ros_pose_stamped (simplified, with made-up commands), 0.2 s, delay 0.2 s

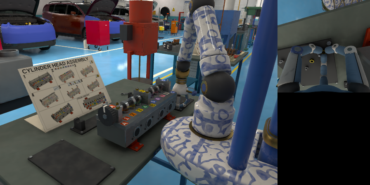R 311 -286 8, 0 0 -100, 69 73 0, 10, tips 0 -13 133, 11 6 133, -12 7 133. Base. Camera -86 712 507, 52 -77 -37, -82 -57 2
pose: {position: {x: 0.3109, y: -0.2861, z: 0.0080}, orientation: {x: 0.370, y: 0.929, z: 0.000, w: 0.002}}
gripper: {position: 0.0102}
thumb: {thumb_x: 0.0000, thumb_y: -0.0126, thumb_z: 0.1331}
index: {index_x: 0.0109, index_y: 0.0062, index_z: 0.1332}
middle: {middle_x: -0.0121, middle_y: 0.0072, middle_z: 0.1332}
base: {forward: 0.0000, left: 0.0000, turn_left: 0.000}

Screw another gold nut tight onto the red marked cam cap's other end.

pose: {position: {x: 0.3110, y: -0.2861, z: 0.0113}, orientation: {x: 0.370, y: 0.929, z: 0.001, w: 0.002}}
gripper: {position: 0.0000}
thumb: {thumb_x: 0.0000, thumb_y: -0.0091, thumb_z: 0.1296}
index: {index_x: 0.0044, index_y: 0.0030, index_z: 0.1277}
middle: {middle_x: -0.0061, middle_y: 0.0036, middle_z: 0.1278}
